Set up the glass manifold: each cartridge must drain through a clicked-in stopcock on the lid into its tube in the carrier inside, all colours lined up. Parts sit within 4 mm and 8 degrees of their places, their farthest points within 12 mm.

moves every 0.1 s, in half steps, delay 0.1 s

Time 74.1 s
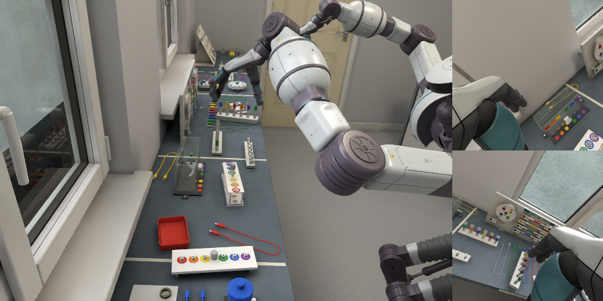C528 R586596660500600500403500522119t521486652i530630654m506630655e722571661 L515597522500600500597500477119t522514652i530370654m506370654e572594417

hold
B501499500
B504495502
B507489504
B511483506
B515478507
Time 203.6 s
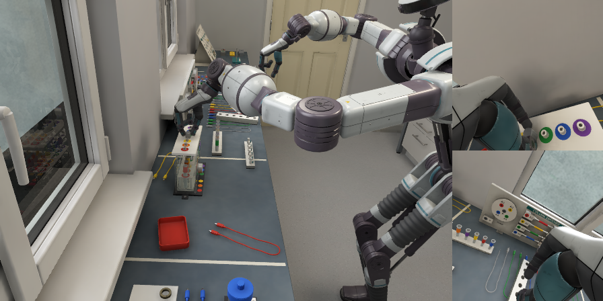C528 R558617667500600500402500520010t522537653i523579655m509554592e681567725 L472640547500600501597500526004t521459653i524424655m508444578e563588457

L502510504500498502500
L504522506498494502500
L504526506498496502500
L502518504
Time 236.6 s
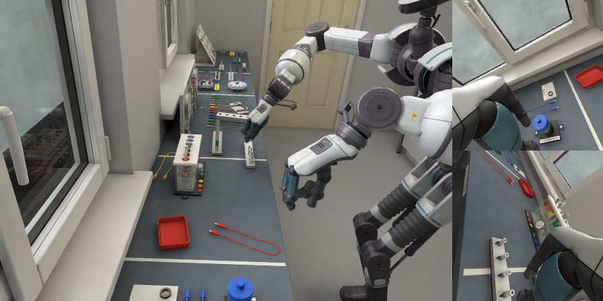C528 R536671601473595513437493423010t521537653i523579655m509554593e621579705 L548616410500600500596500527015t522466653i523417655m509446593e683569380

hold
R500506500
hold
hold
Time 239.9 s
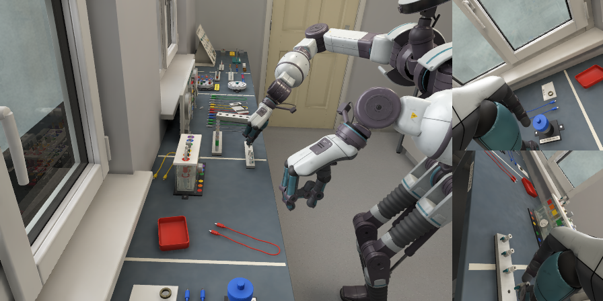C528 R536673601473595513439493421000t522543653i525569655m509554584e620579705 L548616410500600500596500527015t522466653i523417655m509446593e683569380

R433440437e432464449
R429444435e430462443
R429448431e431466439
R429452431e433472435
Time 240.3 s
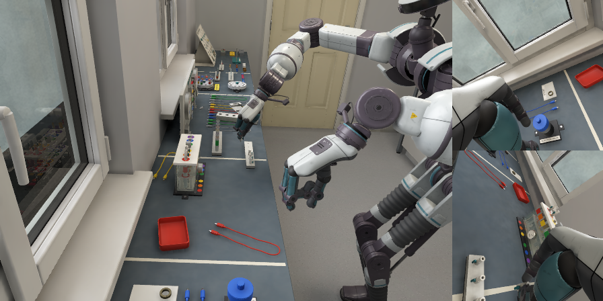C528 R523661589473595513438494421000t522543653i525569655m509554584e608572696 L548616410500600500596500527015t522466653i523417655m509446593e683569380

R427456429500502502500e435474431
R425462429e437478426
R425462427e441480424
R425464427e445480422
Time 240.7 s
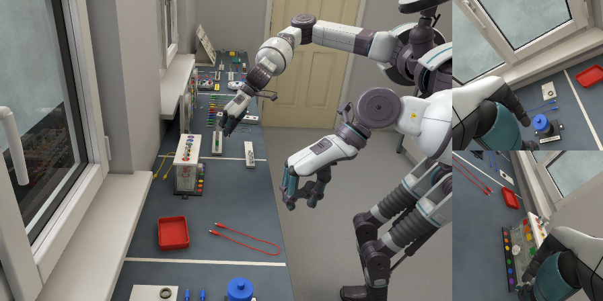C528 R508652574473595514438494422000t522543653i525569655m509554584e594566681 L548616410500600500596500527015t522466653i523417655m509446593e683569380

R425464427e449486422
R425462427498502502500e453484420
R427464427
R427464429
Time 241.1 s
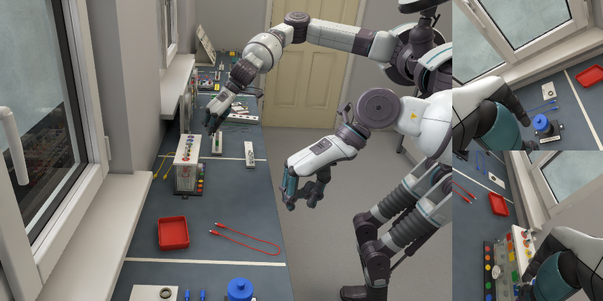C528 R492644559474596514437494422000t522543653i525569655m509554584e582562664 L548616410500600500596500527015t522466653i523417655m509446593e683569380

R433472435
R440480442e471498427
R452492456
R465504467
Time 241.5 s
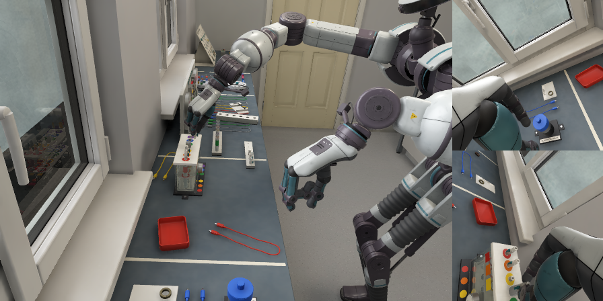C528 R477638545474596514437494423000t522543653i525569655m509554584e574561647 L548616410500600500596500527015t522466653i523417655m509446593e683569380

R481518485
R494520496
R498514502
hold
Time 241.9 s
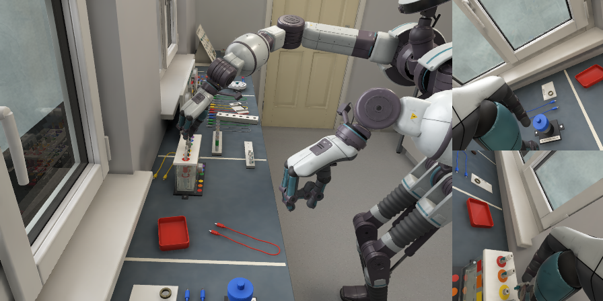C528 R472640540473595514437494423000t522543653i525569655m509554584e572564640 L548616410500600500596500527015t522466653i523417655m509446593e683569380

hold
hold
R502510498502502500500
R502520498
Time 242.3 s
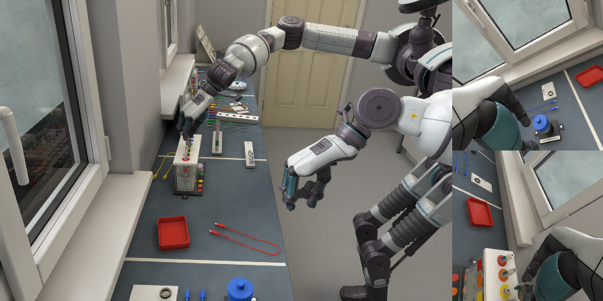C528 R472641540473595513437493423000t522543653i525569655m509554584e572564640 L548616410500600500596500527015t522466653i523417655m509446593e683569380

R500522498502502500500
R500518500
R500516500e498500494
R500516500
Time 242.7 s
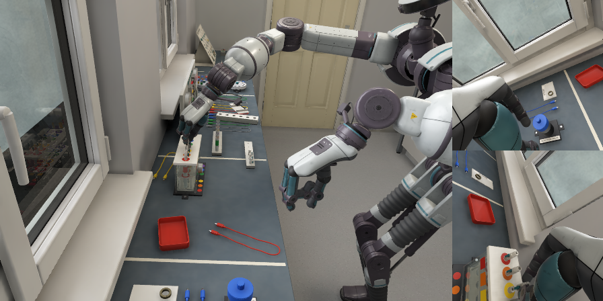C528 R472645540473595515436494423000t522543653i525569655m509554584e571566639 L548616410500600500596500527015t522466653i523417655m509446593e683569380

R500508498
hold
hold
hold
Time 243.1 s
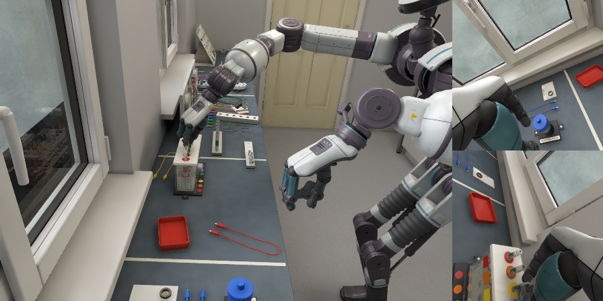C528 R473647540473595515436494423000t522543653i525569655m509554584e571566639 L548616410500600500596500527015t522466653i523417655m509446593e683569380

Rt500503499i500498499
Rt501500500i500499500
Rt500499500i500501500
Rt500499500
Rt500499500i500501500
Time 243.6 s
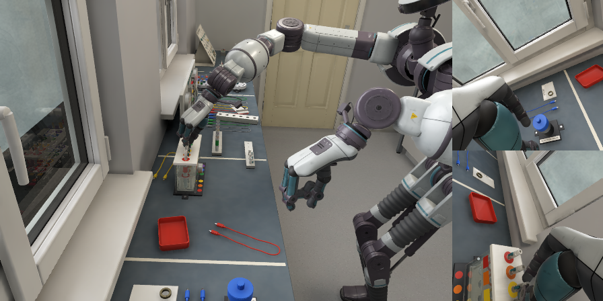C528 R473647540473595515436494423000t522542653i524571655m509554584e571566639 L548616410500600500596500527015t522466653i523417655m509446593e683569380

Rt500499500i500501500
Rt500496500i500503500
Rt500497500i500504500m500500501
Rt500499500i499504500m500499504
